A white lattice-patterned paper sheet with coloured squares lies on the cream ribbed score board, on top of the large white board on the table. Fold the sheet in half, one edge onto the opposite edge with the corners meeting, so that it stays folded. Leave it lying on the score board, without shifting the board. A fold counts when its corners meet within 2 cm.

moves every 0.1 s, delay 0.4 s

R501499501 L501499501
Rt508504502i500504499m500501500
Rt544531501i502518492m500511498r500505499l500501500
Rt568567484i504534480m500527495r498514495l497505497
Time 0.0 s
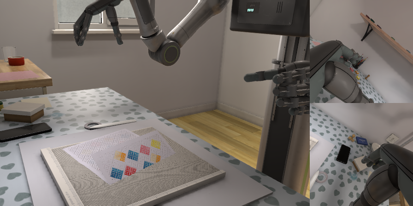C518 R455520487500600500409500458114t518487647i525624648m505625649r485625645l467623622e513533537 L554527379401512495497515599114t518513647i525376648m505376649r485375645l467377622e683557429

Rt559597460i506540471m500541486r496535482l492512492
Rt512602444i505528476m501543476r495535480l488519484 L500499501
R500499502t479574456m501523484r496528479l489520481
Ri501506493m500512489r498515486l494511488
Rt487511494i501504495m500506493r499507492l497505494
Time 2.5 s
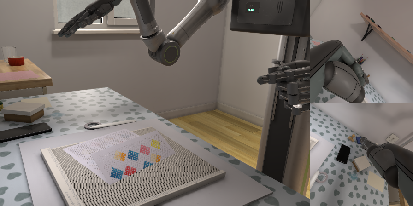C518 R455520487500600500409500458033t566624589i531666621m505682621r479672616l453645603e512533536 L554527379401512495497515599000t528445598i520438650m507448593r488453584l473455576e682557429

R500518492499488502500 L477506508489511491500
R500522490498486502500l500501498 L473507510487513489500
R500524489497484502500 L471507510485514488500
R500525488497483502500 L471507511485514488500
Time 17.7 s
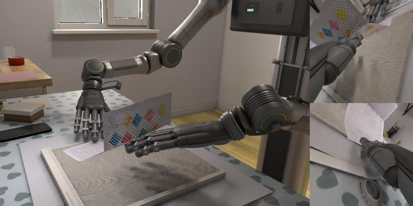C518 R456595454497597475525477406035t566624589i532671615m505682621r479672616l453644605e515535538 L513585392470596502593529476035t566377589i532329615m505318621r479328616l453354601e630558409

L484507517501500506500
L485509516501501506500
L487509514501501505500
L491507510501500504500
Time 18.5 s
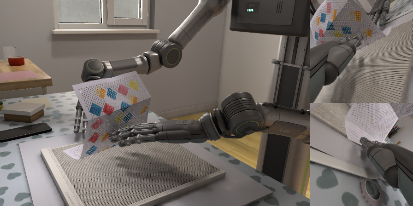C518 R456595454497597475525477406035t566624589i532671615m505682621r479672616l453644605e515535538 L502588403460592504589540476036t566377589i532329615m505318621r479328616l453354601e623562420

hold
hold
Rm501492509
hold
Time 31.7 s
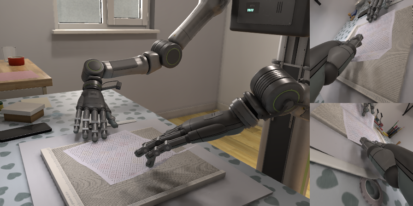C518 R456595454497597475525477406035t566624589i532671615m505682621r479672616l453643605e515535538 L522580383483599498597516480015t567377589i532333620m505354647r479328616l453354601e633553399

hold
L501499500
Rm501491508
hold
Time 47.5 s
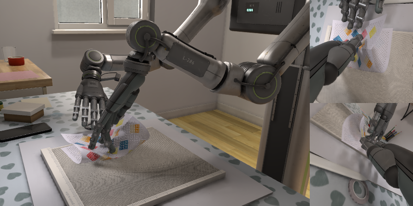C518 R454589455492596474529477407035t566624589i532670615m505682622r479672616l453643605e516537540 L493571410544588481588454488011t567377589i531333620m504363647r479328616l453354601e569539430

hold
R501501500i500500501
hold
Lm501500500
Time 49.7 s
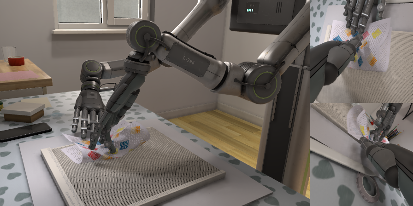C518 R453595453492596472529476408036t567623588i532672614m505683621r479672616l453644605e514534537 L493571410544588481588454488011t567377589i531333620m504363647r479328616l453354601e570539429

L513508490503500505500
Rm499498503 L511505492503500506500m498505502
Ri500495506 L509501494503500508500
L509495495504500511500
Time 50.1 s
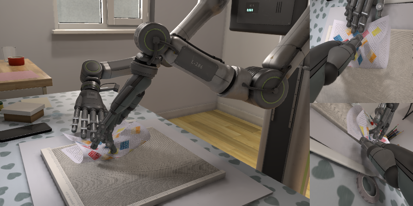C518 R453595453492596472529476408036t566623588i532672614m505683621r479672616l453644605e514534537 L496573408536592484591461485013t567377589i531333620m506358646r479328616l453354601e576543426

L509490496505500515500
Ri499494506 L510487497506500519500
L511488498506501521500
L512491499506501522500
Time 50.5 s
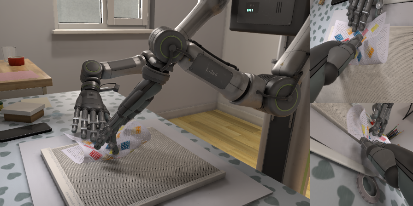C518 R453595453492596472529475408036t566623588i532672614m505683621r479672616l453644605e513534537 L499574406525596488595473482012t567377589i531333620m505361647r479328616l453354601e584547423

Ri500494506 L514496500506501523500
L518502501505501521500
Rt499500500 L521506503505501519500
L516505503503500513500
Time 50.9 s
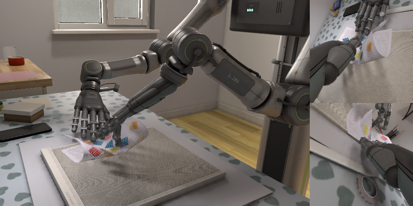C518 R453595453492596472529475408036t566623588i531671615m505682622r479672616l453644605e514534537 L501570405502600494598496480011t567377589i531333620m505363648r479328616l453354601e597553419

Rt498501500
Rt498501500i501495506
Rt497501500m500499501
Rt496501500
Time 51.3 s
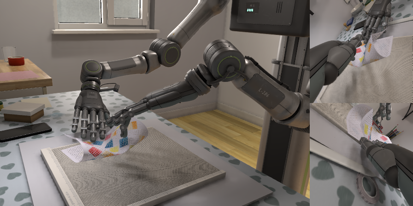C518 R453595453492596472529475408035t566623588i531671615m505682622r479672616l453644605e513534537 L505571406482598499596517480011t567377589i531333620m505363648r479328616l453354601e614559419

Rt497501500
hold
Rm500499501 Lm501460479
Lm501462481
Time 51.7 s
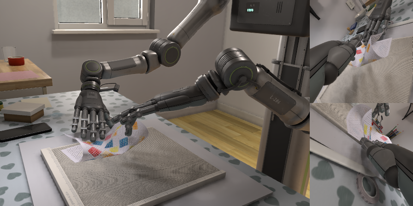C518 R453595453492596472529475408035t564624588i532671615m505682622r479672616l453644605e513534537 L506572406478598500596521480011t567377589i531333620m505363648r479328616l453354601e616560419

Ri501494507 Lm500466478
Lm500487488
Rm501499500
Ri500494506
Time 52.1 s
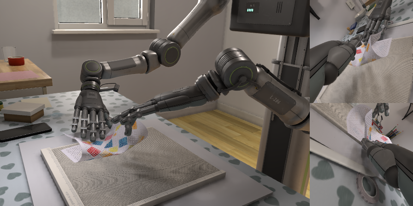C518 R453595453492596472529475408034t562625588i532671615m505682622r479672616l453644605e513534537 L506572406478598500596521480028t567377589i531333620m505330633r479328616l453354601e616560419

hold
hold
hold
Rm500500501 L491506501501501505500
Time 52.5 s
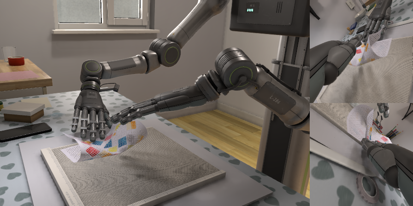C518 R453595453492596472529475408034t562625588i532671615m505682622r479672616l453644605e513534537 L506572406478598500596521480034t566377589i531333620m505318622r479328616l453354601e616560419

L480514500502501509500
L471522501503501513500
L468526501503500514500
L471530503503500513500
Rm499500500 L478532504503500511500
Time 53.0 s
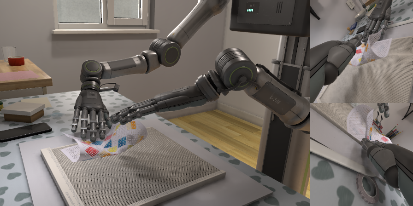C518 R453595453492596472529475408034t562625588i532671615m505682621r479672616l453644605e513534537 L503574406474597501595525479034t566377589i531333620m505317621r479328616l453354601e616560420

L488533505503500508500
L497533505502500506500
L504530506502500503500
L507527507502500501500
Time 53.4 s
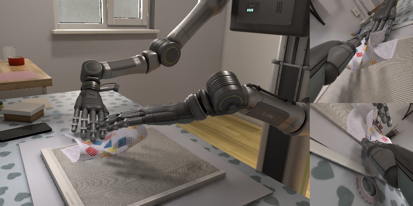C518 R453595453492596472529475408034t562625588i532671615m505682622r479672616l453644605e513534537 L493583407461592504590539480034t566377589i531333620m505317621r479328616l453354601e615561423

Rt502500500m501500500 L507523506502500500500
Rt504499500 L506521505502500500500
L506518504
Rt502499500 L505514503502499500500
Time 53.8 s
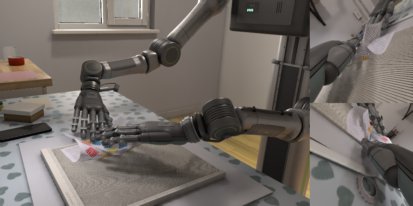C518 R453595453492596472529475408034t562625588i532671615m505682621r479672616l453644604e513534537 L492593408456590507588544481034t566377589i531333620m505317621r479328616l453354601e617562426

Rm500500501 L504511502i501496495
L502508502i501496494
Li501496494
Rm499501498 Li501497495
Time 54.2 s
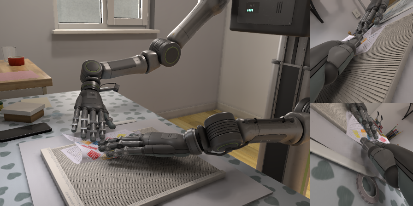C518 R453595453492596472529475408035t565624588i532671615m506683621r479672616l453644604e513534537 L494599410456589509588545482034t566376589i531332619m505317621r479328616l453354601e618563428

Li502497495
Rm499502497 L501502501499501498500i502497494r499501501
Ri501494506 Li502496493m500501501
Rm499502496 Li502495491
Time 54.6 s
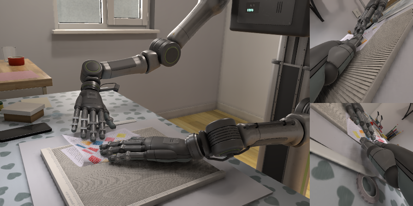C518 R453595453492596472529475408036t566624588i532671615m506683622r479672616l453644604e513534537 L494601410455589510587546484036t566376588i531329615m505317621r479327615l452354601e619563428

Rm500502496 Li501495490r500501502l500501501
Rm500502495 L501498500499500498500i501495490m501502502r500502502
L502490499498500496500t500500501i500501500r500502503
Ri501495506m500503494 L499481495497500494500i499505508
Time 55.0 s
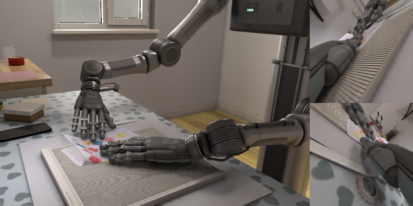C518 R453595453492596472529475408035t566624588i531670615m505682622r479672616l453644604e513534537 L495601410456589509588545483036t566376588i532327613m505317620r479327615l452354601e619563428

Rm500499501 L493472488496501492500i498507510
Rm500497505 L486469480495500490500t501501500i499504506
Ri501494507m500497505 L481471473495500489500t501500500m500499499r500500499l500499500
L481479470495500489500t500500499
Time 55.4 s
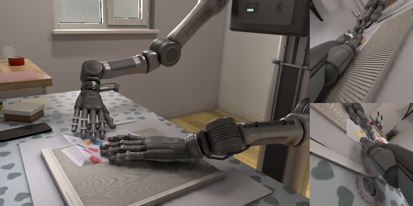C518 R453595453492596472529475408036t566624588i532671615m505685617r479672616l453644604e513534537 L495599410459591508589542483037t567376589i533325609m506318622r479328617l452354601e618563428

L483488470496500491500t499499500r500499498
L490498472497500494500
Ri501494506 L498506475498499496500
L505510478498499497500
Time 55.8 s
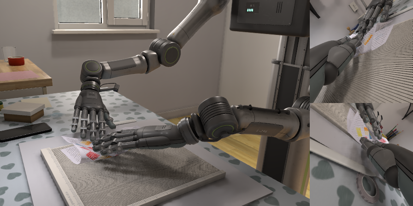C518 R453595453492596472529475408036t566624588i532671615m505683621r479672616l453644604e513534537 L491591403468595504593532480036t567377589i532329615m506318622r479329617l452353601e609558419

L508511481
L509510484
L508510488
L506510493m499501501
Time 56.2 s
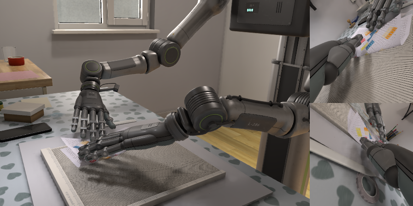C518 R453595453492596472529475408035t566624588i532671615m505683621r479672616l453644604e513534537 L489591392476597501595523480035t566376589i532329615m506317621r479328616l452353601e604554413

L504510496
L503509498500500500500
Li500501502m497503504
Lm497505506
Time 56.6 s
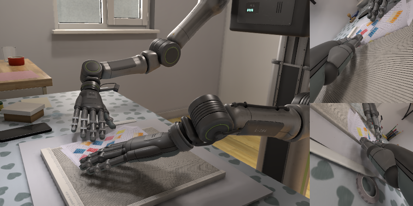C518 R453595453492596472529475408035t566624588i532671615m505683621r479672616l453644604e513534537 L491594388477597500595523480036t566376589i532329615m506316620r479328616l452353601e606553410

Li499503504m497506507
Li499502502m497507508
Lm497507508
L502502500i499504503m497507509
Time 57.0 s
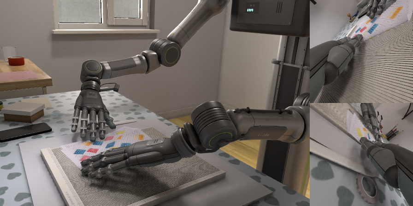C518 R453595453492596472529475407035t566624588i532671615m505683621r479672616l453644604e513534537 L491596387475597500595525479038t566376589i532327613m506314617r479328616l452353601e607553410

L503494500i500505504m497508509
Ri501494506 L504485501i500504504m497509510
L508478506i500503503
L512476513i500501502m497505505
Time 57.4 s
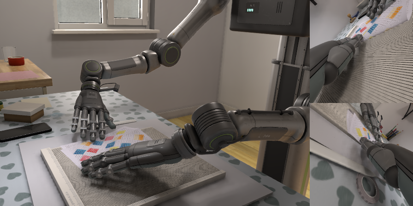C518 R453595453492596472529475407035t566624588i532671615m505683621r479672616l453644604e513534537 L491596387474597500594525479038t566376589i532327613m506315618r479328616l452353601e607553410

L519481522i500499499
L522489527i500498498m500499499
L521502522i500498498m502495495
L515512513i500498499m502495494
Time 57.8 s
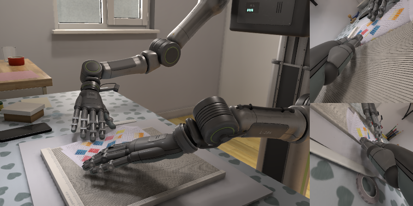C518 R453595453492596472529475408035t566624588i532671615m505683621r479672616l453644604e513534537 L493592388476597500595524479031t566376589i531332617m503322626r479328616l452353601e609554410

Ri501495506 L510518504m502496496
L507519498
L505518497
Rm499499501 L504513497
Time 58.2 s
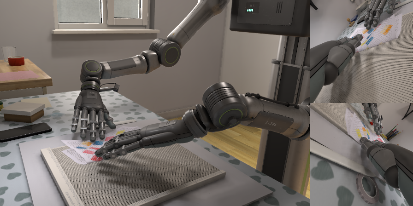C518 R453595453492596472529475407035t566624588i532670615m505683621r479672616l453644604e513534537 L500589396476597500595523480034t566376589i532330615m504320624r479328616l452353601e615558415

L503500498
L505488500i500501501m500503503
L508478506i500502501r500500501
L512475513m499503502
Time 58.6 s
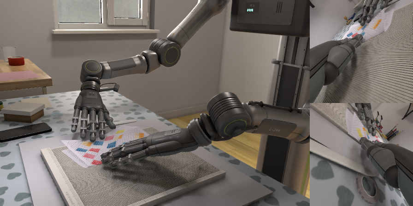C518 R453595453492596472529475407036t566624588i532671615m505683621r479672616l453644604e513534537 L502595396476597500595523480036t566376589i532329615m505316620r479328615l452353601e617559416

Rm500499501 L519480522
L523490527i500499500m500499499
Ri501494506m501500501 L521502522
L515512513r500500499
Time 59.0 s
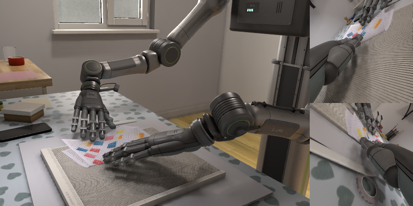C518 R453595453492596472529475408035t566624588i532671615m505682621r479672616l453644604e513534537 L503591396476597500595523480034t566376589i532330616m505318622r479327616l452353601e619559416

L510518503
L507520497
Rm500499500 L505518496
L504513497
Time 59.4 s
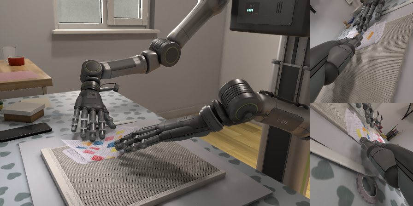C518 R453595453492596472529475407035t566624588i532670615m505683621r479672616l453644604e513534537 L511589404476597500595523480035t566376589i532329615m505318621r479328616l452353601e625562423

L503500499i500501500r500500501
L504487501i500501500
L508478506i500502501m499503503
L512475513i500501501
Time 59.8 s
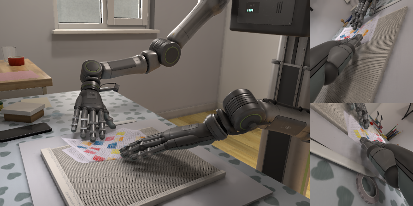C518 R453595453492596472529475407035t566624588i532670615m505682622r479672616l453644604e513534537 L512595403476597500595523480036t566376589i532328615m506316620r479327615l452353601e627563423

L519481522m500500501
Ri500495506 L522489527m500499500r500500499
L521502522
L515512513
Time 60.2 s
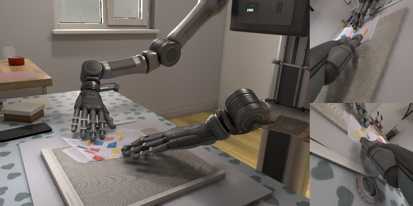C518 R453595453492596472529475408035t566624588i532671615m505682621r479672616l453644604e513534537 L514590404476597500595523480034t566376589i532330615m505318622r479327616l452353601e628563423

L511518503
L507520498
Rm500500501 L505518496r500500501
L503515497
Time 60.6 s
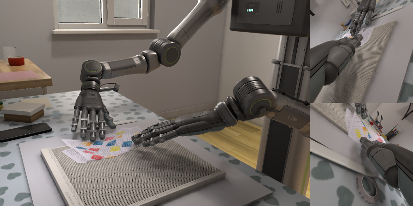C518 R453595453492596472529475407035t566624588i532671615m505682621r479672616l453644604e513534537 L520589411476597500595523480035t566376589i532330615m505317622r479328616l452353601e634566431

L502509498m500501500
Li500500501
Ri501494505 Lm500504504r500500499
Li500502503
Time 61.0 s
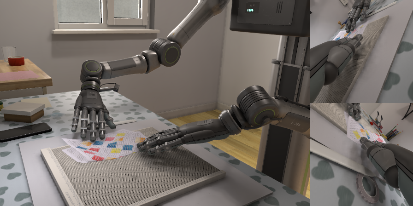C518 R453595453492596472529475408036t566624588i531671615m505683621r479672616l453644604e513534537 L523595411476597500595523480036t566376589i532330615m505316620r479327615l452353601e636566431

Lm500505506r500500499
Rm500499500 Li499503503
R501498502 L502498499i499503504m500506507r500500501
R501490503i501495506 L503490497i499504504m500506507
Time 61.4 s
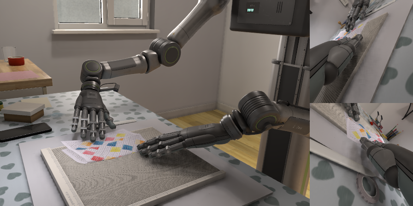C518 R453595453492596472529475407035t566624588i532670615m505683621r479672616l453644604e513534537 L523596411475597501595525480037t566376589i532327613m505315618r479328616l452353601e637566431

R499479503i501495506l499502497 L503479492m500506507
R497468504 L502470485m500505506
R493462506501501500500i500501499m500501500 L499465478i500500499r500500499
R488461511501502499500i499505496l500503497 L495466472i500498498m500498498
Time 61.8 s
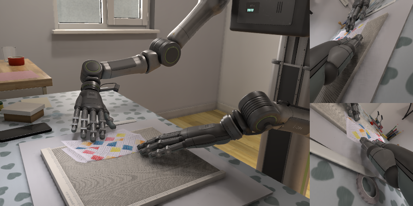C518 R453595453492596472529476407035t566624588i532670616m505682621r479672616l453644604e514534537 L523596411475597501595525480036t566376589i532328614m505316619r479327615l452353601e637566431

R483464515501503498500i499505495 L493470467m500496496r500500499
R478466517500504497500 L491472465
R477469518500504496500i500502497l500502497 L491474463m500498498
R475470519500504496500i500503496l500501498 L491475463
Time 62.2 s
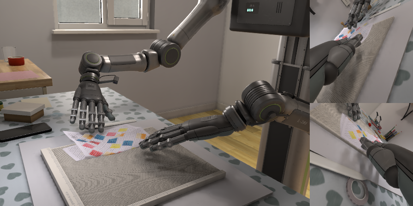C518 R451583455492596474528477407034t566624588i533668618m505683621r479672616l453644604e513534539 L523585404476597500595523480032t566376589i531331617m505321626r479328616l452353601e636563421

R478473517501504497500i500503496l500499500 L492477467
R482478514501503498500l500499501 L494482474
R489485509 L496488483
R495492506500501499500 L498493492
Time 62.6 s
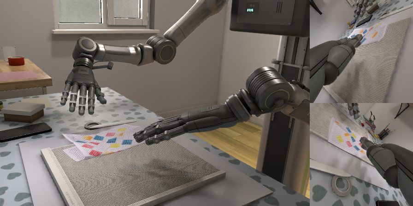C518 R443573460494597475523477405035t566624588i532669618m505683621r479672616l453647600e506529543 L520577391477597500595523480035t566376589i531330616m505317622r479328615l452353601e633556405

R499497503
hold
hold
hold
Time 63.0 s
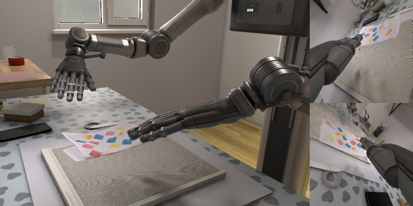C518 R438567464495597476520477405034t566624588i531668619m505683621r479672616l453646601e502526545 L518572384477597500595523480035t566376589i531330616m505317622r479328615l452353601e632552397

hold
hold
L500499502
hold
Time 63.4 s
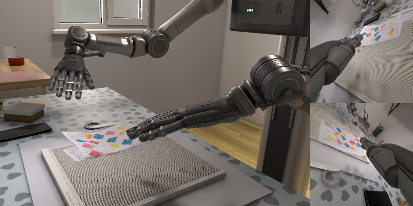C518 R438567464496597476519477405034t566624588i531668619m505683621r479672616l453646601e502525545 L518572384477597500595523480035t566376589i531330616m505317622r479328615l452353601e632552397

hold
hold
hold
R507507497500499501500 L492504506500503500500
R513516492500498502500 L483509511500507500500
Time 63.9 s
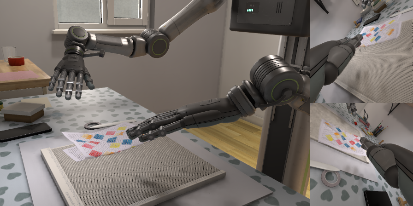C518 R438567464496597476519477405034t566624588i531668619m505683621r479672616l453646601e502525545 L518572384477597500595523480035t566376589i531330616m505317622r479328615l452353601e632552397

R521527486499498504500 L473516517500510499500
R524533483499498505500 L468521518499513498500
R525536483499498505500 L469526516499513499500
R523536486499499504500 L474528512500512500500
R518533490 L484528507500509500500
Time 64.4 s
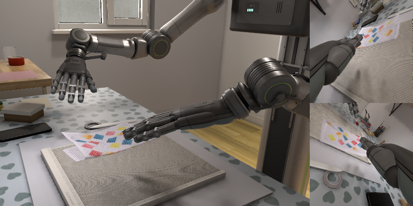C518 R442573461494597475522477405034t566624588i531668619m505683621r479672616l453646601e505528544 L512576387478597502594522472035t566376589i531330616m505317622r479328615l452353601e626553399

R512530494 L492526502500506500500
R507524496 L498522500
R505520497 L501520498
R503515498 L503517498
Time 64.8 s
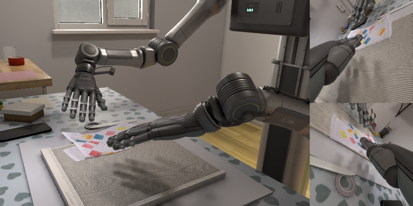C518 R448584456490596474524477405034t566624588i531668619m505683621r479672616l453646601e513535541 L504584391479598505590521461035t566376589i531330616m505317622r479328615l452353601e615553403

R502512499 L504515497
R502509500 L503513498
R502507500 L503511498
R503504498i501503496
